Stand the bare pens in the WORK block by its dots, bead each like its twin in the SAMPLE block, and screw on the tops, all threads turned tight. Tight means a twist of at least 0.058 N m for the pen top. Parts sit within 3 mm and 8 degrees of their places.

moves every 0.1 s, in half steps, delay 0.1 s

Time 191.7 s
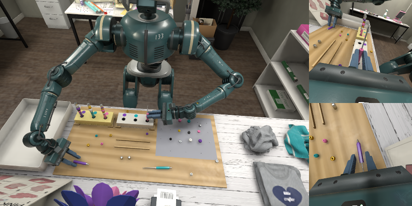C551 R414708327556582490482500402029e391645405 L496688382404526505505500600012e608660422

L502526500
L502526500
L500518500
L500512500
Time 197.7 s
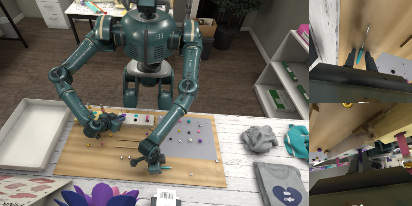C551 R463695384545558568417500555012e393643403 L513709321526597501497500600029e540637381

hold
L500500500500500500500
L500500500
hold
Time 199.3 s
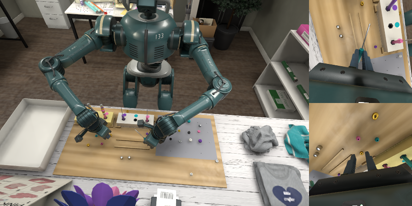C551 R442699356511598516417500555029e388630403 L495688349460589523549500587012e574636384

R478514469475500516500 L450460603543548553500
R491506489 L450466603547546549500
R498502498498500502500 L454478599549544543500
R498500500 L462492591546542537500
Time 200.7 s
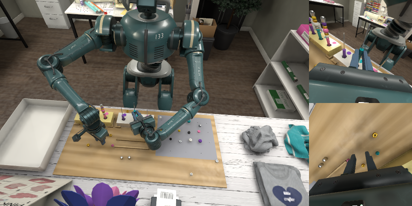C551 R438701351500600501416500555029e388628403 L479683383456526586589500545012e556657388

R514500497500534500500 L500524500
R522502497500550500500 L500528502
R526502496498560500500 L502524502
R528500496498566500500 L502524500
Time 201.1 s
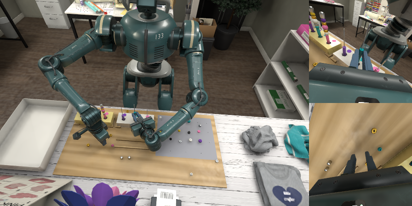C551 R441702351500600501430500572029e389628402 L479687383456526586589500546012e555659389

R528498496500568500500 L500524500
R530500496500568500500 L500526500
R530502496500568500500 L500526500
R524502498500558500500 L500518500
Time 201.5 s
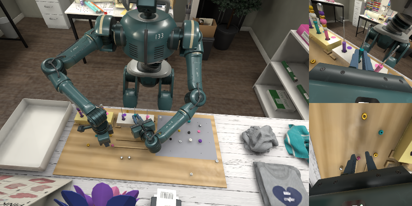C551 R448702350500600500478500598029e394630399 L480692383456526586589500546012e553661390

R518500499500544500500e515496489
R510500497500526500500 L500502498
R504500498500510500500
R500500500
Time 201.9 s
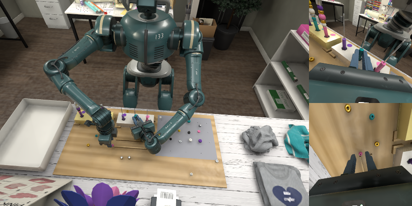C551 R451702349500600500505500600029e396629397 L479694383456526586589500545012e552661390

hold
R500500500500500500500
R500500500
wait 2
L502500500500500500517
hold
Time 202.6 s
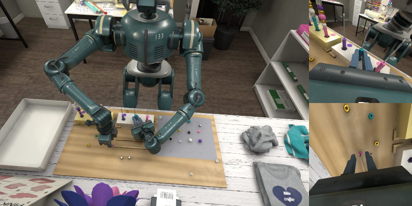C551 R451702349500600500506500600029e396629397 L479694383456526586589500545012e552661390

hold
hold
hold
hold
R500508500 L505498488
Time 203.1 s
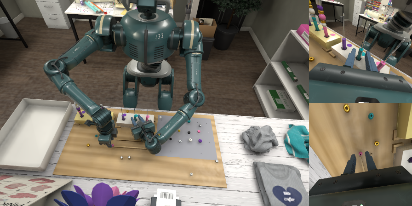C551 R451702349500600500506500600029e396629397 L480694383456526586589500545029e553661390

R500526498 L516492467498500498500
R500536498 L535494446486498493500
R500536500 L557502426471494484500
R502522500 L579512417461490478500
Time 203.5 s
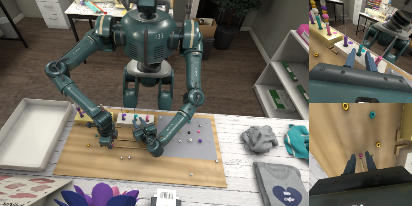C551 R451707349500600500506500600029e397632397 L485693375456533584589500546029e554655387

R502510502 L589514410454490475500
R500502500 L592516408452490473500
L594516406452490471500
L596518408454490471500
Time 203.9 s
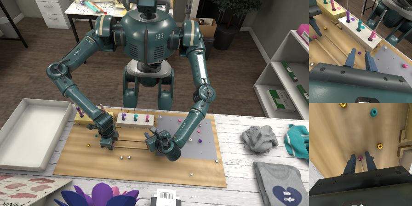C551 R451709349500600500506500600029e397633397 L504696356460565564585500553029e565646384

L598516406454490469500
L598516408456490469500e534458498
L598514408456490469500
L600514406456490467500
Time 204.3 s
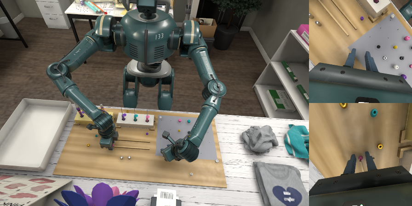C551 R451709349500600500506500600029e397633397 L522699339472587540581500559029e570639383

L600514408458490467500
L591510416462490468500
L576508431468492474500
L549504455479494483500
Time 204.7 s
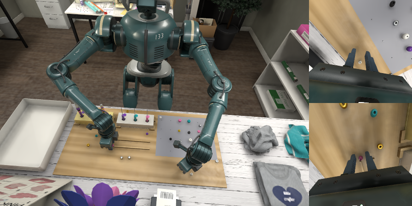C551 R451709349500600500506500600029e397633397 L543701320492599510577499564029e574634383

L523504481490498493500
L506502494
hold
L498500500500500498500
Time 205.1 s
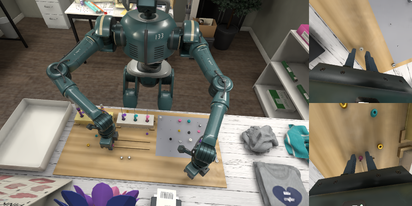C551 R451709349500600500506500600029e397633397 L550702314500600500575500566029e574633383

hold
L500500500500500500500
L500500500
hold
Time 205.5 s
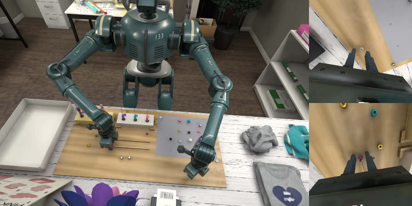C551 R451709349500600500506500600029e397633397 L549702314500600500575500566029e574633383

hold
R500500500500500500481
hold
hold
hold
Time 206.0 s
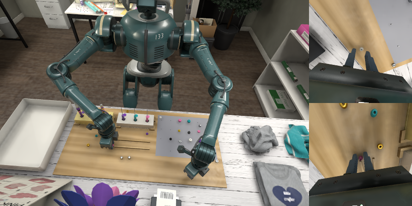C551 R451709349500600500506500600014e397633397 L549702314500600500575500566029e574633383

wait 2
R500488500500496500496
R500466502500490500500
R505438512500476500500
R510416529500458500500
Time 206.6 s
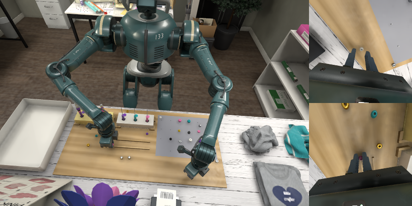C551 R451706349500600500503500600013e397632397 L549702314500600500575500566029e574633383

R517406547502444500500
R522410561502440500500
R524414571502438500500
R525416577500438500500
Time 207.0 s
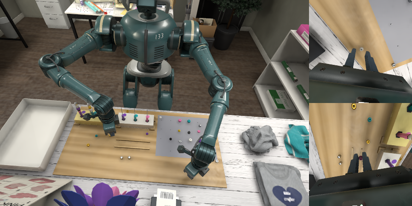C551 R455685360500600500461500592013e391621400 L549702314500600500575500566029e574633383

R527424578502438500500
R529432580502440500500e494462506
R527450572502450500500
R519474555502464500500
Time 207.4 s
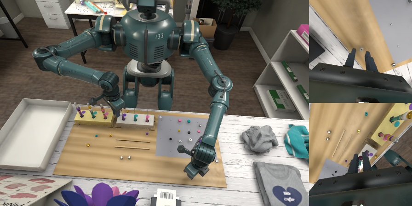C551 R460671375500600500429500570013e390615402 L549702314500600500575500566029e574633383

R512494533502478500500
R505502516500488500500
hold
R500502500
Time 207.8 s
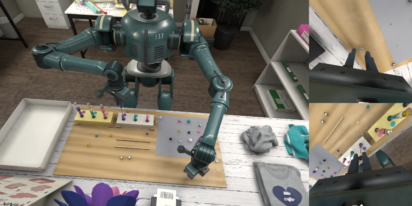C551 R462668383500600500417500555013e390613402 L549702314500600500575500566029e574633383

hold
hold
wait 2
R498516498 L502516504
R496532496 L504532506
